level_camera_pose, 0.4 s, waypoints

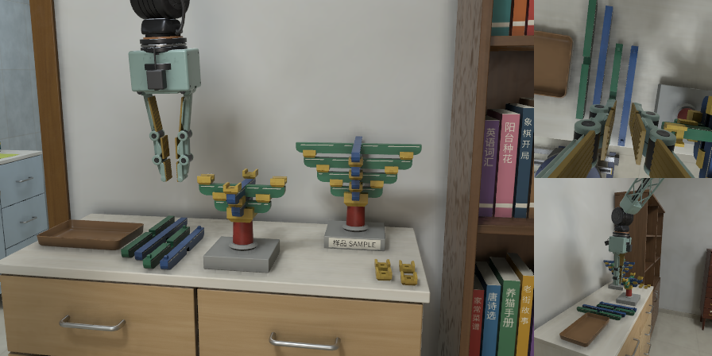R -194 197 1108, 3 100 7, 98 -1 -19, 22. Camera 378, 0 19 98, 100 1 0
R452549527503600507598499481022

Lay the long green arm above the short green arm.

R447578530501600500598500481022
